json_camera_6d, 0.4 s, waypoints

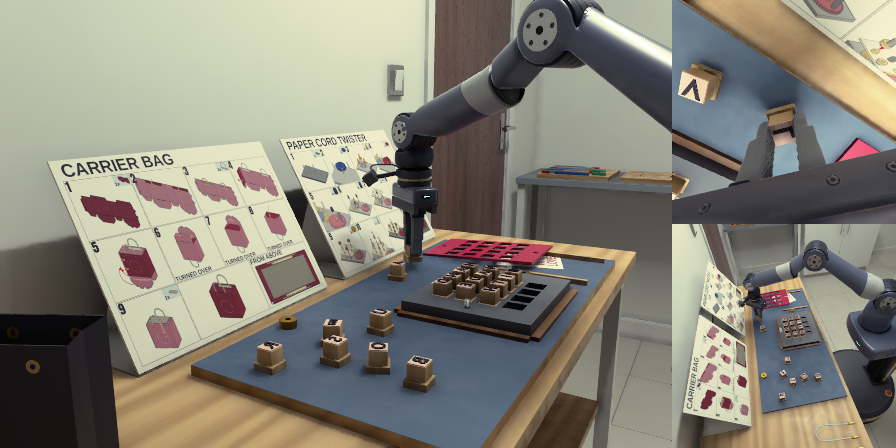R 151 44 1153, 1 98 20, -28 -19 94, 22. Base. Camera 337, -1 -98 -20
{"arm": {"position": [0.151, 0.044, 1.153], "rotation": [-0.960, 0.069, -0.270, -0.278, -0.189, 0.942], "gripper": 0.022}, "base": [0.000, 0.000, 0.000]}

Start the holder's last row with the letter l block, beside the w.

{"arm": {"position": [0.204, 0.010, 1.084], "rotation": [-0.893, -0.075, 0.443, 0.449, -0.186, 0.874], "gripper": 0.000}, "base": [0.000, 0.000, 0.000]}
